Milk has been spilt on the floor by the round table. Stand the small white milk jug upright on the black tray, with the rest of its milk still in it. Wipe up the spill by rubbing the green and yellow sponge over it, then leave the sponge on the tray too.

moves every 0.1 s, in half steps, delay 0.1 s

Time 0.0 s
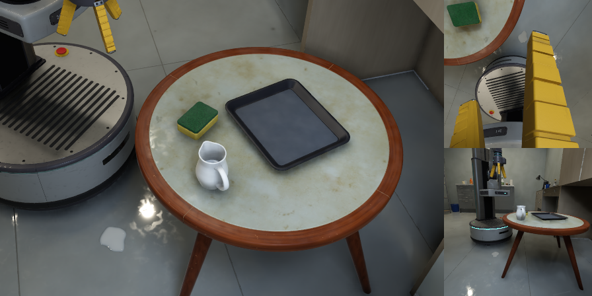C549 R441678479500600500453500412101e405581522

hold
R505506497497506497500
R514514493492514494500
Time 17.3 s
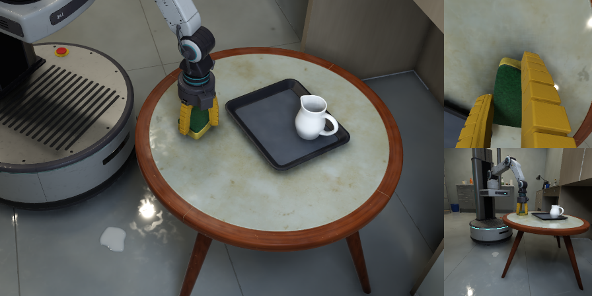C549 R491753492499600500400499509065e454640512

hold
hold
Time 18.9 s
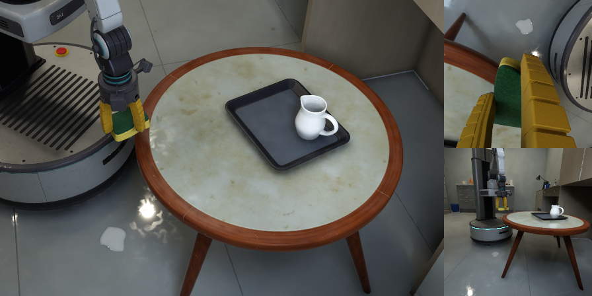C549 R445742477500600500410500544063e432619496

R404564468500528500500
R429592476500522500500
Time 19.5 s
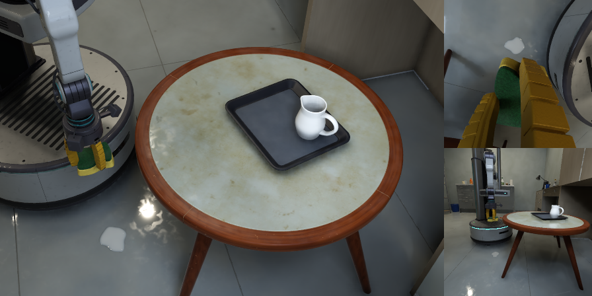C549 R425771471499600501421499561052e421641478

R500614500
R502596501
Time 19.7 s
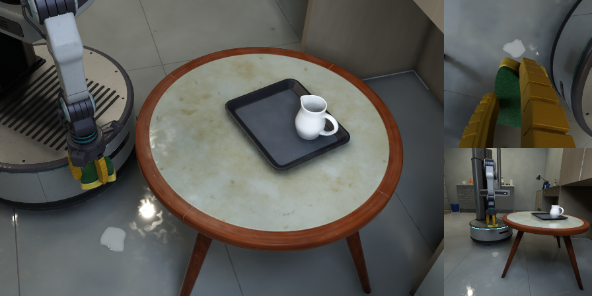C549 R425785471499600501421499561052e422654477

R500568500
R500542500
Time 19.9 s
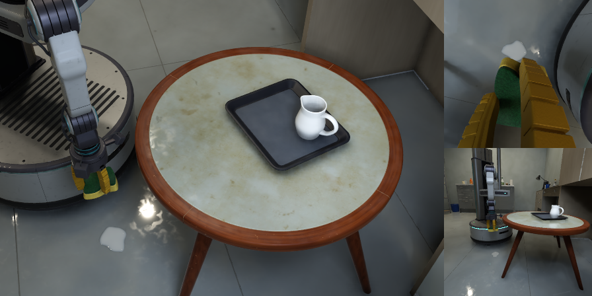C549 R425792471499600501421499561052e422665477

R500518500
R500506500
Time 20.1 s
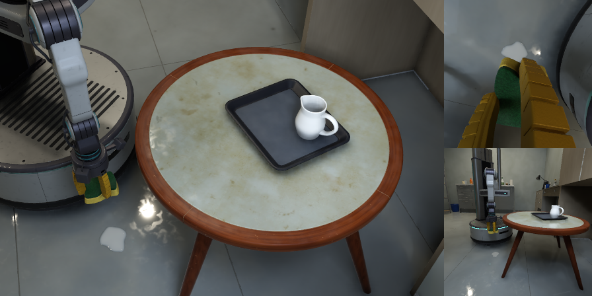C549 R425797471500600501421499561052e422670478

hold
hold
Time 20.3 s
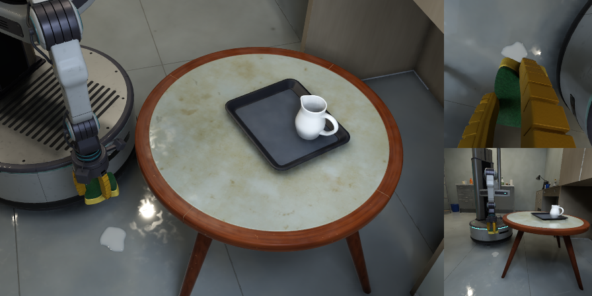C549 R425798471500600500421500561052e422671478

hold
R500504500
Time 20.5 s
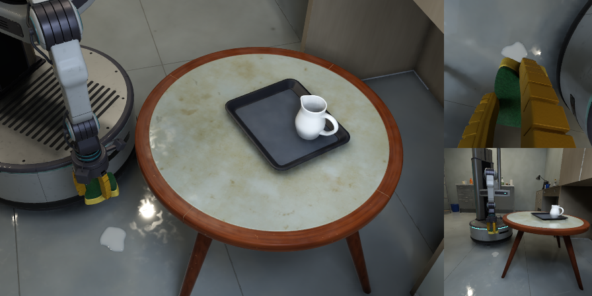C549 R425798471500600500421500561052e422671478

R500514500e500514500
R500526500e500526500
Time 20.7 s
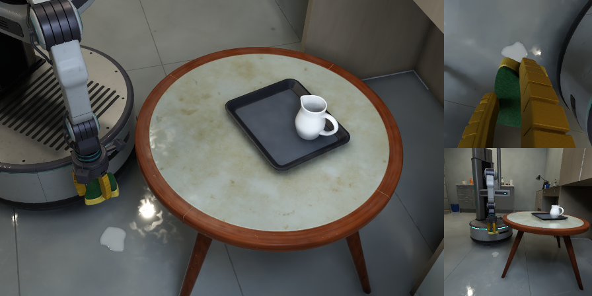C549 R425799471500600500421500561052e422671478

R502536501e500536500
R500542500e500544500
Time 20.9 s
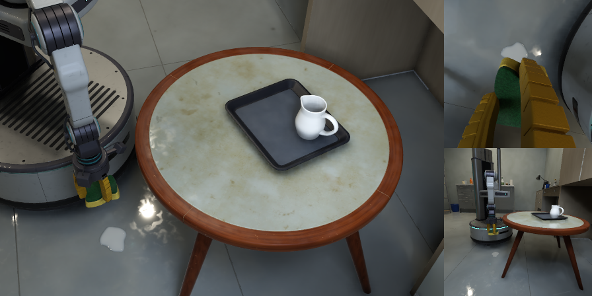C549 R425801471500600500421500561052e422674478

R500552500e499552502
R500548500e499548502
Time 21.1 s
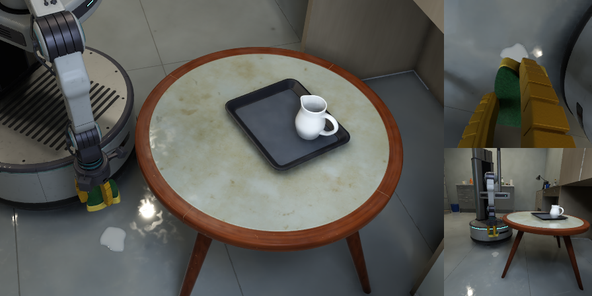C549 R425807471500600500421500561052e422679478

R500538500e500538500
R500536500e500536500
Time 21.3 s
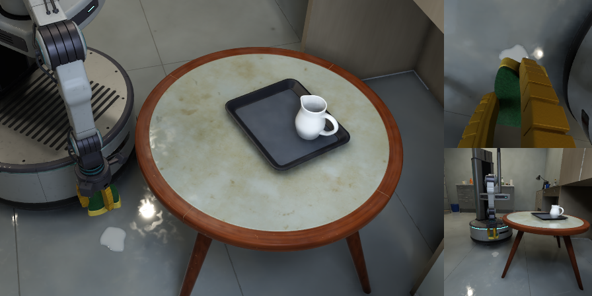C549 R425812471500600500421500561052e421684478

R500538500e500538500
R500536500e500536500
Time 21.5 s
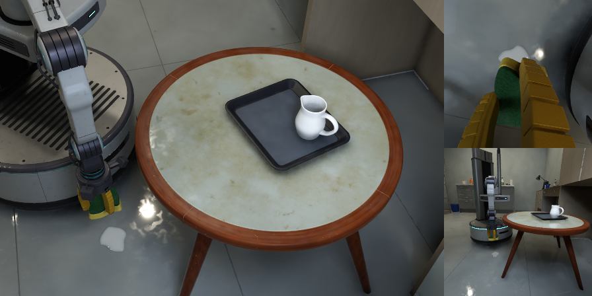C549 R425815471500600500421500561052e422688478

R500532500e500532500
R500530500e500530500
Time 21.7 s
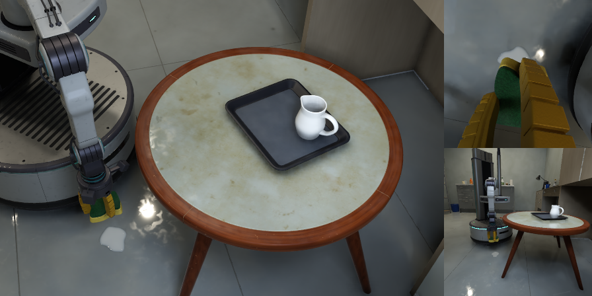C549 R425819471500600500421500561052e421692478

R500530500e500530500
R500530500e500530500
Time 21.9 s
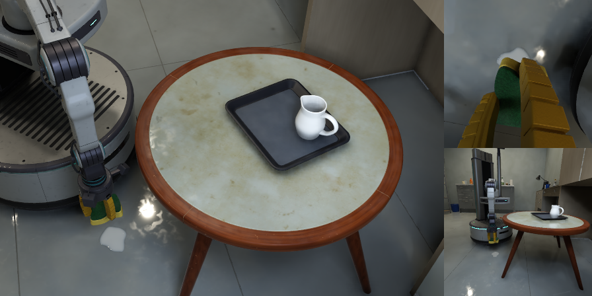C549 R425823471500600500421500561052e421696478

R500530500e501530498
R500538500e500538500
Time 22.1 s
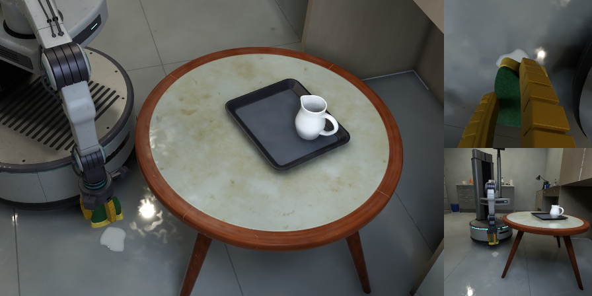C549 R425826471500600500421500561052e421699478

R500538500e500538500
R500534500e500534500
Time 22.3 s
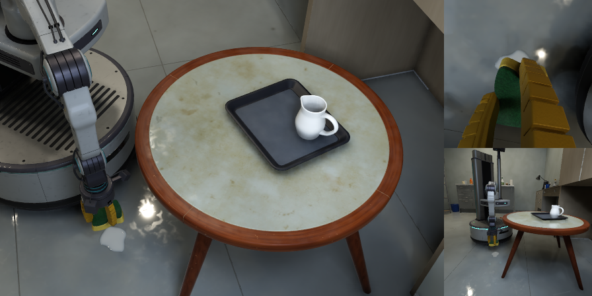C549 R425830471500600500421500561052e422703478

R500532500e500532500
R500534500e500534500
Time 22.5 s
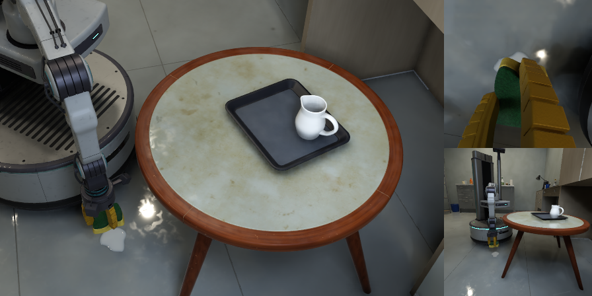C549 R425834471500600500421500561052e422707478

R500534500e500534500
R500534500e500534500
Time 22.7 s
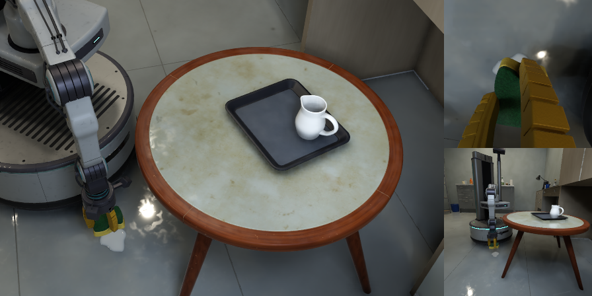C549 R425838471500600500421500561052e421710478

R500532500e500532500
R500532500e500532500
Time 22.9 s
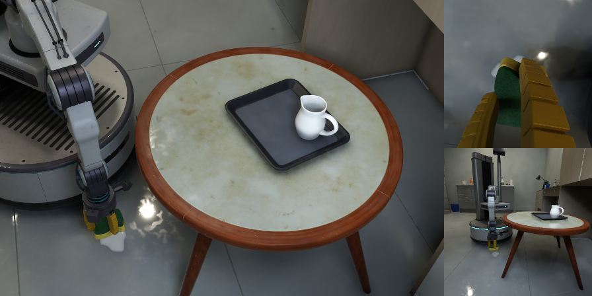C549 R425842471500600500421500561052e421714478

R500530500e503532500
R500534500e501534498
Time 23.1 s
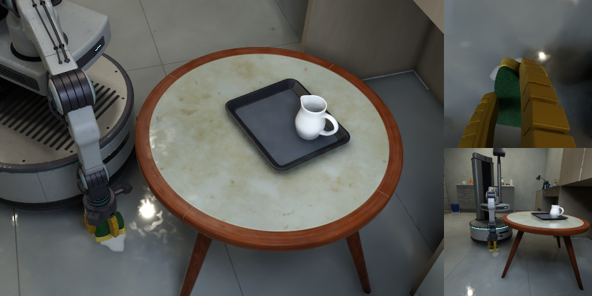C549 R425845471500600500421500561052e421717478

R500530500e501530498
R500522500e501522498
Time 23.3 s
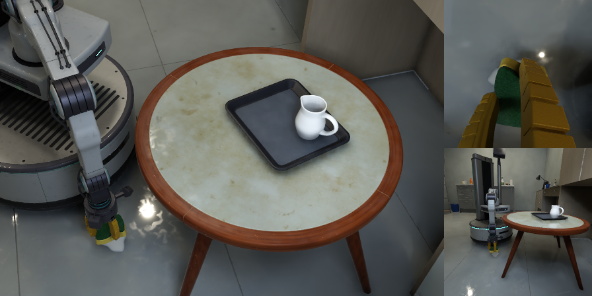C549 R425848471500600500421500561052e422721478

R500510500
R500504500
